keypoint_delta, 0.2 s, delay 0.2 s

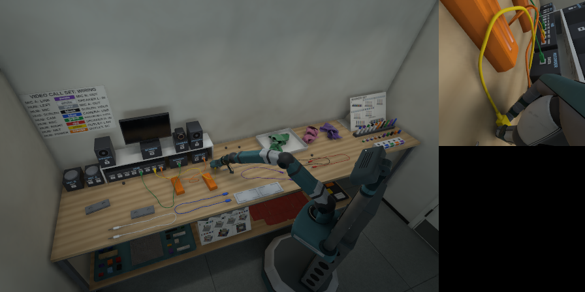R 10 1266 1219, -3 85 52, -100 -1 -5, 3, tips 17 32 125, 16 57 126, 7 45 63. Base. Camera 1282, 2 66 75, 100 -3 0

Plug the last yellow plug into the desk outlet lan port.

R516526478461452555472454547t501518494i504481492m500500500 B500500500
